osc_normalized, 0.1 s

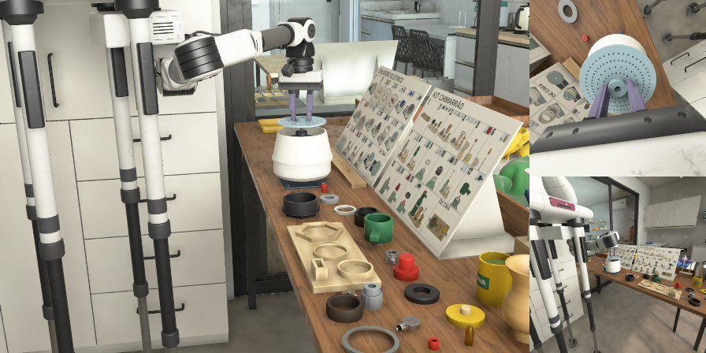R 515 -201 182, 0 0 -100, -79 61 0, 31. Base. Camera -273 -1662 527, 40 87 -29, 90 -43 -3

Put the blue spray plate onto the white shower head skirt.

[0.000, -0.001, -0.017, 0.000, 0.000, 0.000, 0.61, 0.000, 0.000, 0.000]
